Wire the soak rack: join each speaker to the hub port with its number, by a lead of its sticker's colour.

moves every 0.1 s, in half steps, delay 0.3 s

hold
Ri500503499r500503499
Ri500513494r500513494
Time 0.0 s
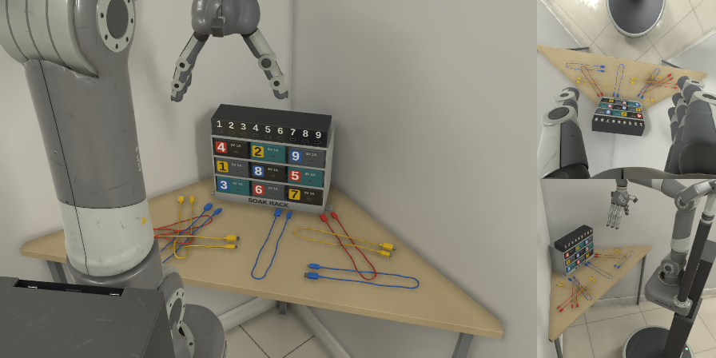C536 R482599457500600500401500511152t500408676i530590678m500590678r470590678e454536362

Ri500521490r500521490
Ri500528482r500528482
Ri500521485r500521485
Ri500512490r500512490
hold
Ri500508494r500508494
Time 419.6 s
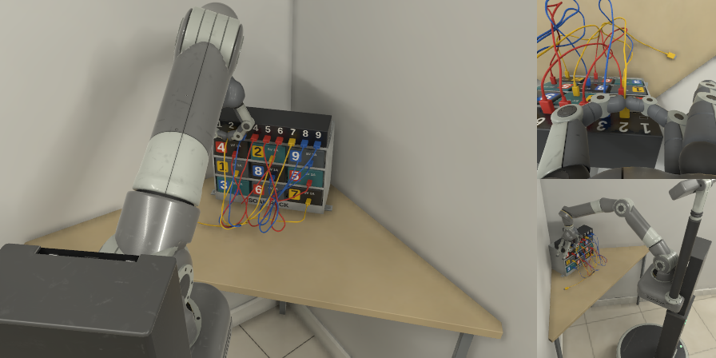C536 R471677539504600495403505524000t500487658i530616665m500507660r470617664e475577449

R501500506t500503497i500509493m500496495r500503498
R501500502t500496499i500508493m500506499r500505496
Rt500493500i500505496m500511500r500506495
R501498502t500492501i500505496m500512501r500505495
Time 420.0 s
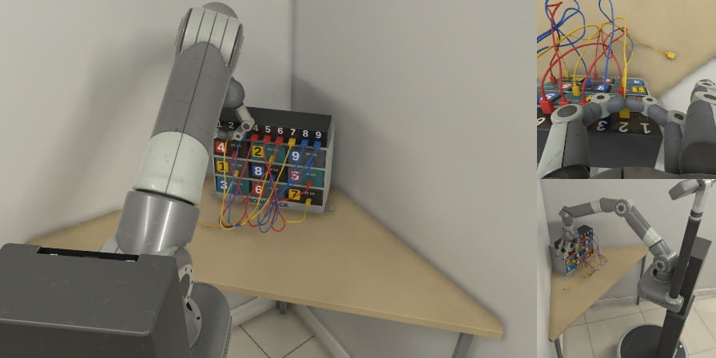C536 R471677539504600496403505524000t500487658i530615665m500507660r470618663e475577449

Rt500493501i500508493m500508501r500503497
R498500496t500497500i500505496m500503500r500502498
R497500495t500499500i500504496r500505496
R496492488i500501499m500499500
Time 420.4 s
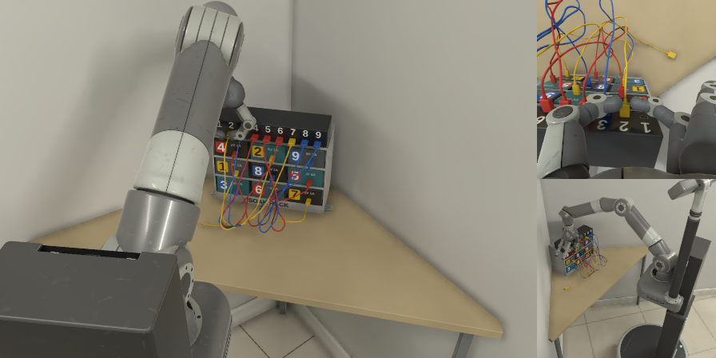C536 R471677539504600496403505523015t500480658i530621660m500518660r470621660e475576449

R491480480500498500500r500503497
R480474470500490500500
R461476462500480500500
R443488460501468502500
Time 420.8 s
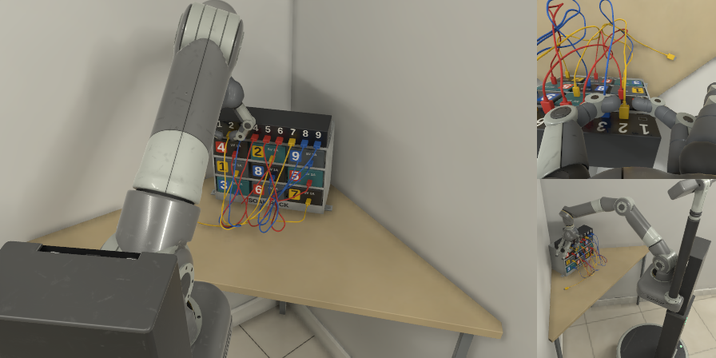C536 R470675536504600496403505522016t500479658i530625657m500518660r470625657e475573446

R426504463504456503500e496474475
R420520468504446503500
R423534480502438504500
R430544492500434504500
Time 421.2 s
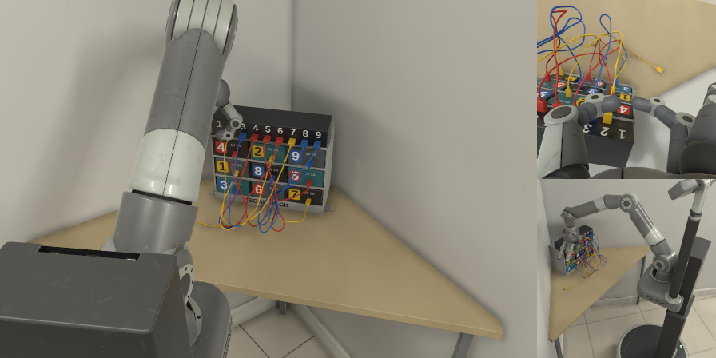C536 R458672528504600499400504499015t500479658i530625657m500518660r470625657e474566440

R442552502500434504500
R453556509503434505500
R463558515501436506500
R475558518500442504500
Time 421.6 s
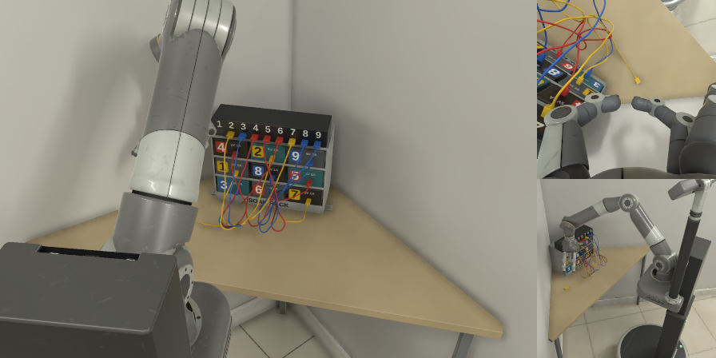C536 R444680526502600501410502457015t500479658i530625657m500518660r470625656e473567441

R483554518500454504500
R490546515502468504500
R496536509501482502500
R499524503
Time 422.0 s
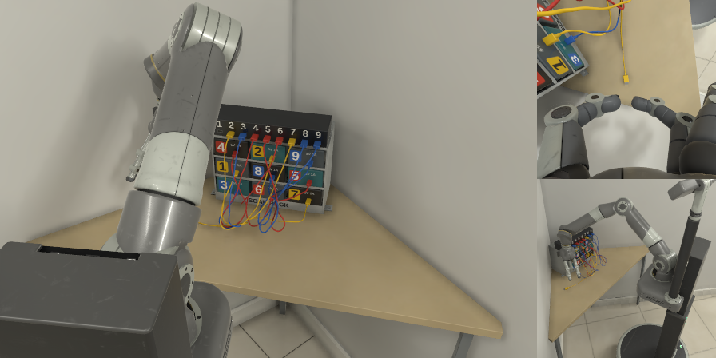C536 R436693529498600501439500421015t500479658i530625657m500518660r470625656e474576448

R500510500
hold
hold
R500536500501498502500
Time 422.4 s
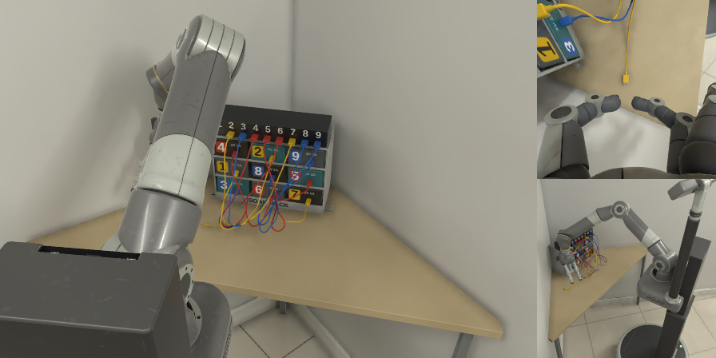C536 R435700531497600501448499414015t500479658i530625657m500518660r470625656e475582453

R500574500
R500590500
R500586500
R499584498503498501500
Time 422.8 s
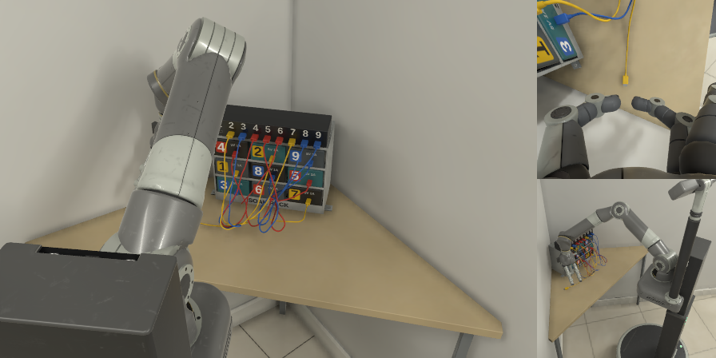C536 R435708531496600501449499414015t500479658i530625657m500518660r470625656e475586455

R501584497504498503500
R500572500
R500554500
R500536500
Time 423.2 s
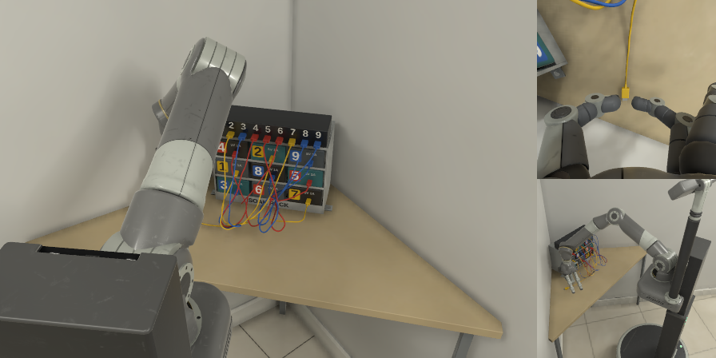C536 R435727531496600502450499414015t500479658i530625657m500518660r470625656e475597460

R499526498
R499518498
R500510500
R500504500
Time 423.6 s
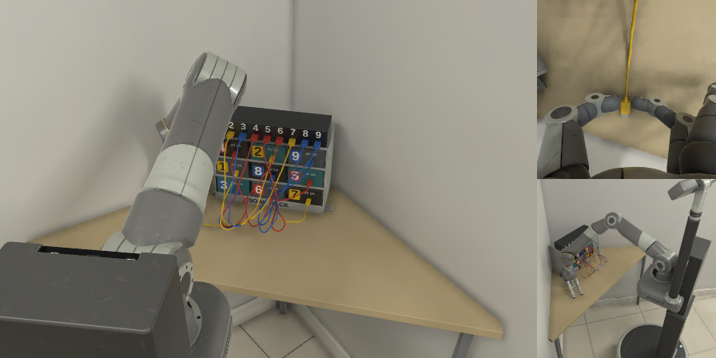C536 R435736531495600502450499414015t500479658i530625657m500518660r470625656e474603463

hold
Rt500501500
hold
R502502499t500504500m500496500
Rt500505500m500495500
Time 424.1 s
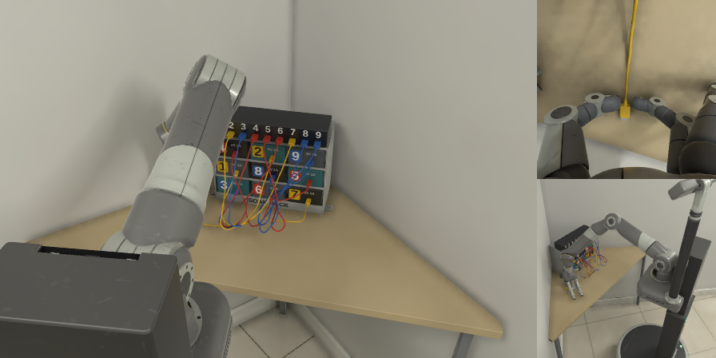C536 R435737531495600502450500414015t500480658i530625657m500518660r470625656e474604463

hold
R500502500t500504500m500495500
Rm500495500
Rt500503500
Rt500503500m500496500
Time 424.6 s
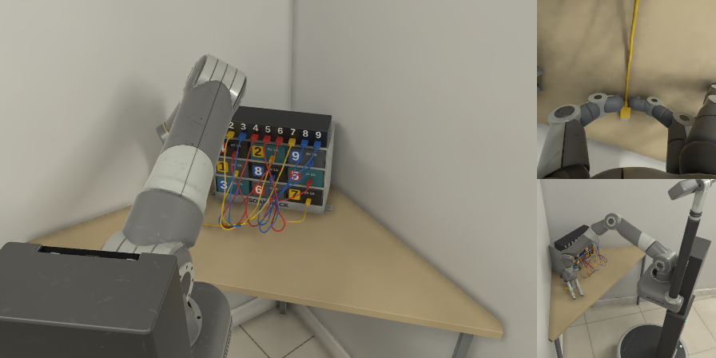C536 R435737531495600502450500414005t500484657i530625657m500513660r470625656e474604463

Rt500504501
Rt500499500m500500501
Rt500501499i500498501m500497498r500498502
Rt500502498i500495505m500495497r500493506
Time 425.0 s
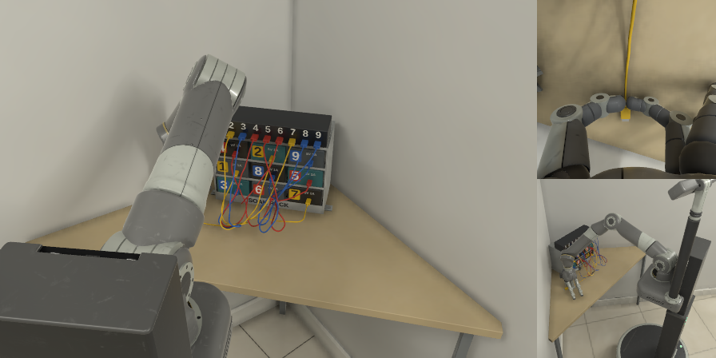C536 R435737531495600502450500414000t500487658i530625657m500509660r470625656e474604463

R500496500i500493506
R500488500t500502499i500492506r500493506
R500478500t500502500i500492506m500497499r500492506
R500470500t500501500i500493505m500498499r500492506e511484492
